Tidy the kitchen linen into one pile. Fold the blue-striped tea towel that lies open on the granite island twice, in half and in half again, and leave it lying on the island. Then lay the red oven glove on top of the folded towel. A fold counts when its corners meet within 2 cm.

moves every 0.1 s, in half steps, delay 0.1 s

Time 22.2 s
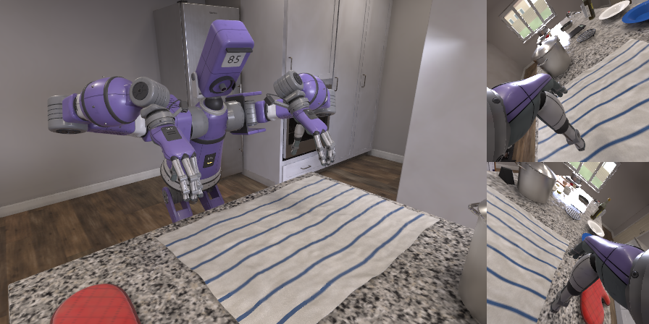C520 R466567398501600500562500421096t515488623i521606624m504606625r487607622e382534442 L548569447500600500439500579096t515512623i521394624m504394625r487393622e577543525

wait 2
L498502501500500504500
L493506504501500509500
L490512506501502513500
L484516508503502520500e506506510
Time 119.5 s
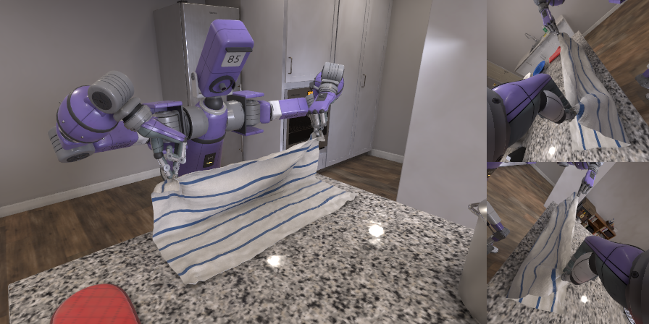C520 R459568406506599488588500548000t514540625i516553626m507545563r490543556e384553436 L567568493510599491566500575000t515461625i516447626m506455563r490457556e583555578

R525576468504492502500 L524576471503508501500
R527574464504490502500 L528574466504510502500
R532568461503490501500e536508475 L532568461502508503500
R533566458504490502500 L533568458502508503500e507518465
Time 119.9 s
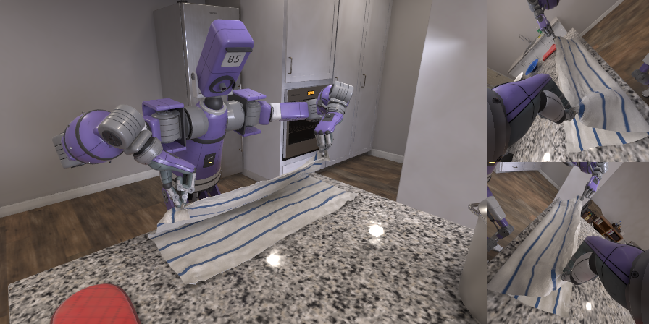C520 R464584400506599491584500554000t514540625i516553626m507545563r490543556e389556432 L573584487508599493570500571000t515461625i516447626m506455563r490457556e584560574

R531558459501492502500 L532560461501508502500
R527552464501492502500 L530552465503508501500
R528546469501494502500 L527546467504508502500
R526544470502494503500 L525544468504508502500
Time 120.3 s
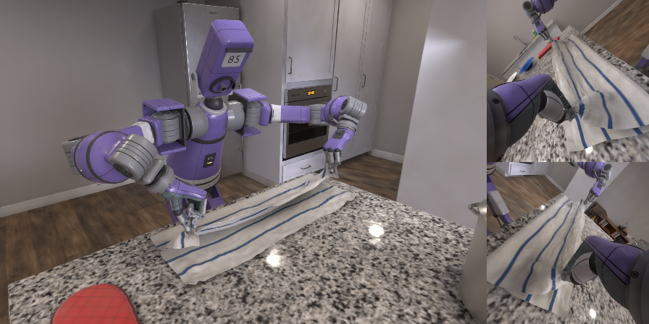C520 R470595392505600493581500558000t514540625i516553626m507545563r490543556e399558427 L579595479505600494574500567000t515461625i516447626m506455563r490457556e585564565

R526542470502494503500 L524542471501506502500
R523540469503494501500 L524542471501506502500
R521538473503494501500 L521536473
R518534477501496502500 L519532474503504501500
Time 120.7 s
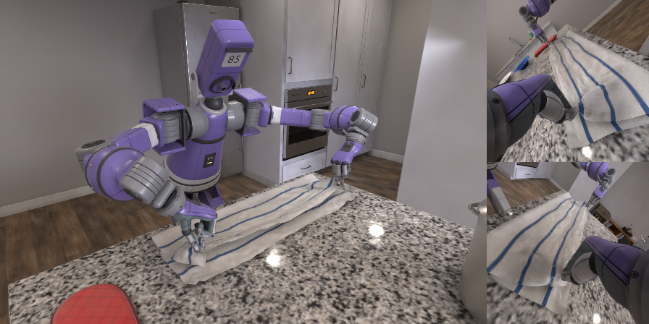C520 R475603386504600496579499562000t514540625i516553626m507545563r490543556e408562424 L583603473503600495577500564000t515461625i516447626m506455563r490457556e585567557

R518528479 L518530479
R514526482501500502500 L516528483
R513522483 L512522485500500500500
R510520486501500502500 L510518486
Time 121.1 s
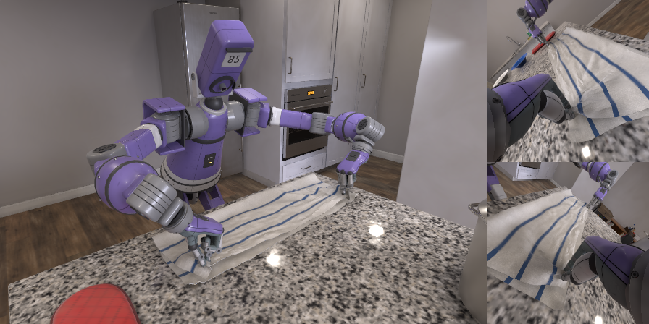C520 R478609382503600497578500563000t514540625i516553626m507545563r490543556e416564422 L587609469503600497578500563000t515461625i516447626m506455563r490457556e584569552

R506512491 L506512491
L502506496502500499500
L500500500
hold
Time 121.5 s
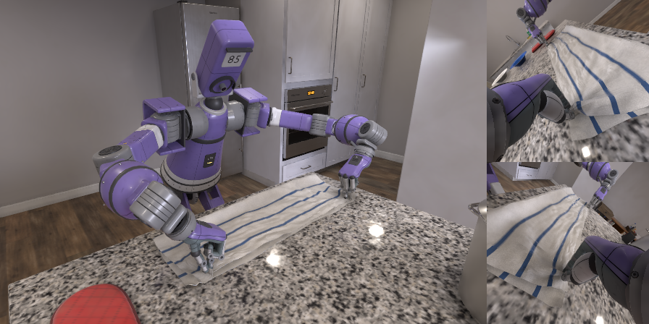C520 R479611381502600497578500563000t514540625i516553626m507545563r490543556e418564422 L587611468503600497578499563000t515461625i516447626m506455563r490457556e584570550

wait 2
R500504500 L499504498
R502508499 L498506497
R503510501 L495510496
R503510501 L495510496
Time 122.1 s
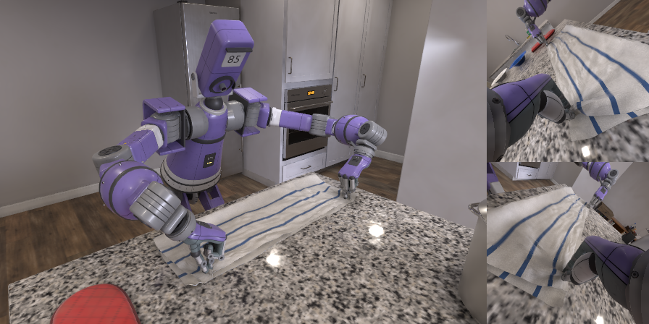C520 R479612381502600497578500562000t514540625i516553626m507545563r490543556e418565422 L587611468503600497578499563000t515461625i516447626m506455563r490457556e584570550

R501510502 L496510498
R500510500t502517493i503481492 L497508499t502479492i504522491
R499506498t502510496i502489496m500499502r500499502 L501506502t501487495i502513495m500500502r500501502
R495504496t501496499i499504499m500499506r500498506 L505504504t501504498i500495499m500500506r500501505
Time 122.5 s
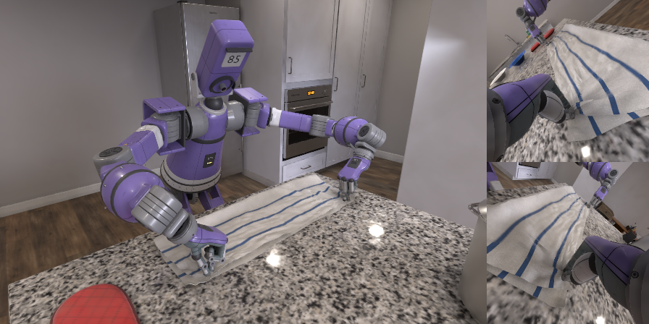C520 R480613381503600497578500562000t515540625i518552626m507545563r490543556e418565422 L586613467503600497578499563000t515461625i516447626m506455563r490457556e583571550

R492504495t500486500i497515500m500498508r500499507 L508504505501500502500t500514499i498482500m500503509r500503509
R492504495t501485500i498517499m500499508r500500507 L509504506t500516500i498477500m500501508
R494502494t500487500i498516499m499500506r500499505 L509504506i499480499m500500506r500501505
R494502494t500491500i498513499m499500502 L509502506500500500500t500505500i500486498m500500502
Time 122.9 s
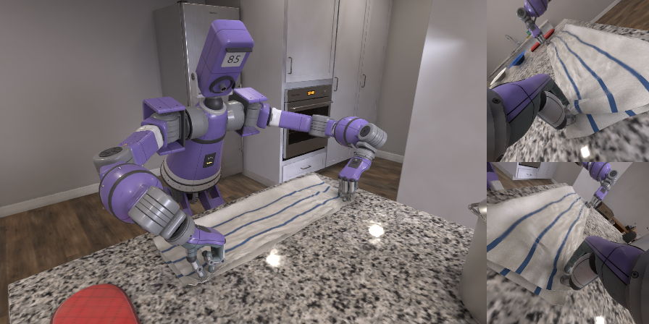C520 R478613380503600497578500563010t515529624i516564625m507543572r490541564e418565422 L588613469502600497578500563015t515475624i515432625m506457572r490460565e584571550

R494502494t500493500m500501501 L508502505i500492499m500500501
R494502494 L507502507
R494502494t500505500i500499501 L507502507t500493500i500501501
R494500494t501513499i502491500m500500498r500501498 L509502506t501487498i501511500m500500498r500500498
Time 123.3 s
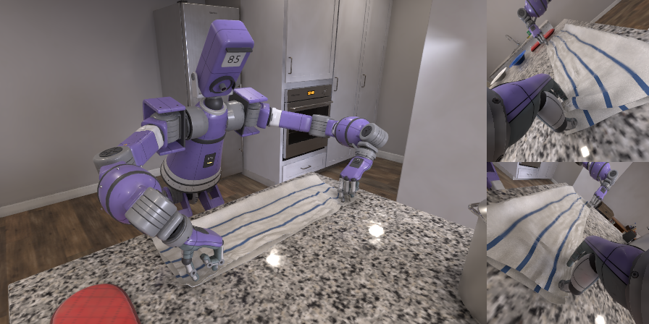C520 R477613379502600497578500562020t515523624i514574624m506544574r490540566e418565422 L589613470502600497578500563021t515476624i515422624m506457574r490460566e584571551

R494500494t501518496i502484498m500500497r500500497 L509502506t502481495i502518498m500500497r500500497
R495500496m500500497r500500497 L508500505t502484495i502517497m500500497e500492504
R496492498t501509498i501491498m500500497r500500497 L505492504t500493498i501510498m500500497r500500497
R497480499t500500501i500497500m500500497r500500497 L504480502t498519504i498492502m500500502r500500503
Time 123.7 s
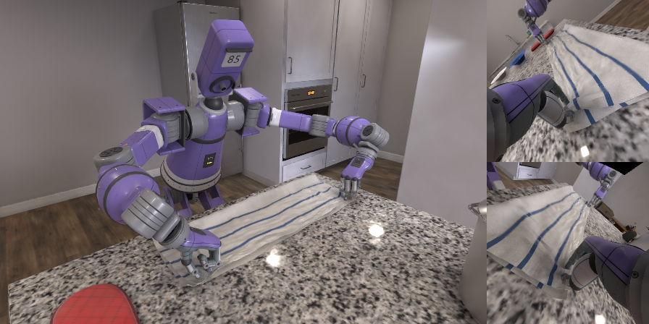C520 R476613378502600497578500563000t516541620i516561623m507544571r490540563e418565422 L591613471502600497578500563000t517457620i517438623m506457571r490460563e584570552

R499472503500504500500t500497502i500503501m500500497r500500497 L499472503500496500500t498524505i497488504m500500502
R500468507500508500500t499483504i499509503m500500502r500500505 L495468503500492500500t499518503
R500468514501516502500i499508502 L490466506501484502500t500506501i500498501m500500502r500500501
R498466523503524501500r500500505e453484508 L486464508501476502500i500502499
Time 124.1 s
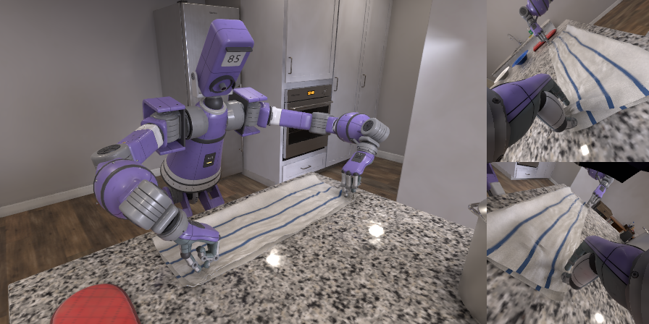C520 R476608379502600497580500560007t516533624i516565625m507543569r490540563e415563422 L590608472502600498575500566021t515478624i514427626m506457572r490460566e584568554

R498462527503530501500m500500502 L483462511501470502500t500499500
R497460530503532501500m500500502 L480460513502468503500
R498462527503530501500m500500502 L483462511502470503500
R498468523503526501500m499500502 L486468508501474502500
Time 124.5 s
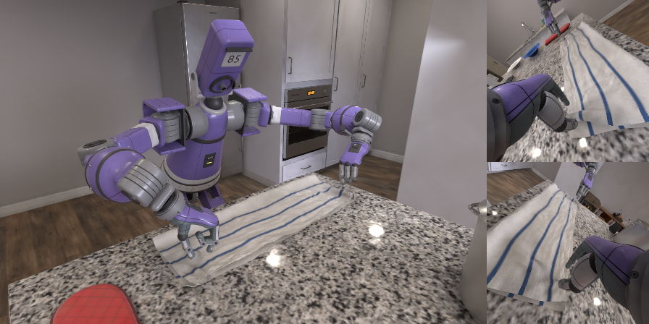C520 R475600385500600498591500542016t515525625i515568625m507543572r490540566e404560425 L587600474501600499560500580020t515478624i515429625m506457574r490460566e585565561

R499476517503520501500 L490476506501480502500
R498484513502514499500m500500501 L492484505501486502500
L497492502
R498498501500502500500
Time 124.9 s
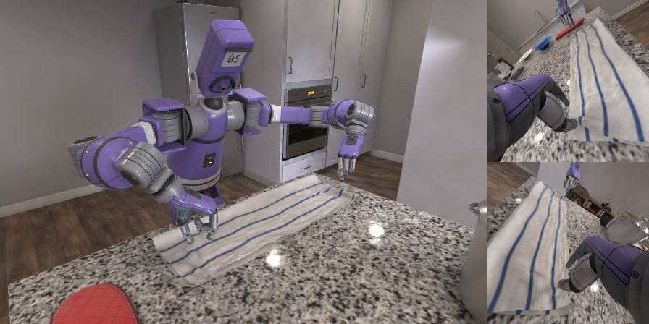C520 R475595388500600500596500529016t515525625i515568625m506543574r490540566e400559427 L585595475500600500549500587020t515478624i515429625m506457574r490460566e585564564

R500500500 L500500500
hold
Lt500497500i500503500
L502502499498504501500t500495500i500505500
L504504495497510502500
